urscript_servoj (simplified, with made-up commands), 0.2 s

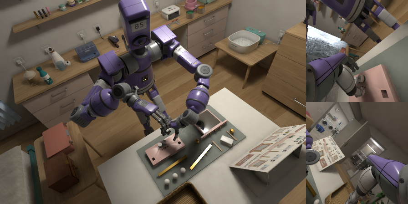R joints 90 63 -41 130 56 -71 30, 510 -187 401, 49 0 -87, 78 44 44, 96, tips 15 -12 123, 21 106 124, 4 106 125, -13 107 122. L joints 95 15 -91 75 118 -67 -120, 441 -100 97, 18 -43 -89, 94 35 2, 57, tips 15 -11 124, 24 -83 126, 7 -83 125, -10 -40 66. Torso joints 459. Base. Camera 935 -371 1087, -60 26 -75, 55 82 -15
right: servoj([1.5737, 1.1067, -0.7109, 2.2742, 0.9814, -1.2394, 0.5243])
right: rq_move(0)
right: set_thumb([0.015, -0.012, 0.123])
right: set_index([0.021, 0.106, 0.124])
right: set_middle([0.004, 0.106, 0.125])
right: set_ring([-0.013, 0.107, 0.122])
left: servoj([1.6601, 0.2535, -1.5820, 1.3085, 2.0650, -1.1660, -2.1010])
left: rq_move(103)
left: set_thumb([0.015, -0.011, 0.124])
left: set_index([0.024, -0.083, 0.126])
left: set_middle([0.007, -0.083, 0.125])
left: set_ring([-0.010, -0.040, 0.066])
set_torso([0.459])
set_base([0.000, 0.000, 0.0000])

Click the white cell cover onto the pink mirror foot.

right: servoj([1.5898, 1.1267, -0.6925, 2.2760, 1.0253, -1.2507, 0.5101])
left: servoj([1.6355, 0.3895, -1.5706, 1.4621, 2.0060, -1.0125, -1.9936])
left: rq_move(102)
left: set_middle([0.006, -0.084, 0.125])
set_base([0.000, 0.000, 0.0001])
